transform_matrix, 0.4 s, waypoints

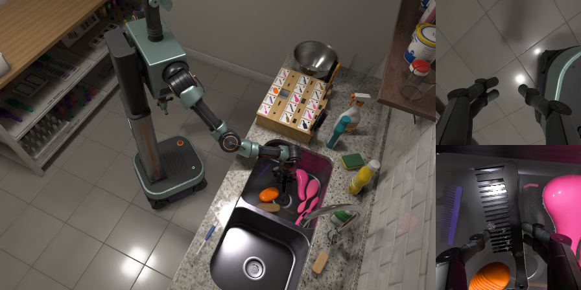R 446 -636 742, 0 0 -100, 70 -71 0, 50, tips 0 -38 145, 12 28 147, -12 30 147. L 132 352 386, 7 13 -99, -2 -99 -14, 32, tips 0 25 145, 12 -24 147, -12 -23 146. Base. Camera -261 -1120 2193, 28 47 -84, 89 -46 4
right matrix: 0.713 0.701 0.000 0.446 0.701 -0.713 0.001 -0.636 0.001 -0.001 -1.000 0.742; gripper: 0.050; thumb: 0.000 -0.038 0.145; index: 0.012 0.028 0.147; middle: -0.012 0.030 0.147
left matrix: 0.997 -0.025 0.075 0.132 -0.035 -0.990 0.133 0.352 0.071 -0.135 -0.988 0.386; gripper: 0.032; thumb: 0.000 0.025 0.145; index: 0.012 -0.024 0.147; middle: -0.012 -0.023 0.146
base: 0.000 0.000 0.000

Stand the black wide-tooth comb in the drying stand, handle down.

right matrix: 0.824 0.567 0.026 0.453 0.565 -0.816 -0.117 -0.673 -0.045 0.111 -0.993 0.877; gripper: 0.035; thumb: 0.000 -0.024 0.142; index: 0.012 0.017 0.144; middle: -0.012 0.020 0.145
left matrix: 0.997 -0.025 0.075 0.132 -0.035 -0.991 0.131 0.352 0.071 -0.133 -0.988 0.386; middle: -0.012 -0.024 0.146
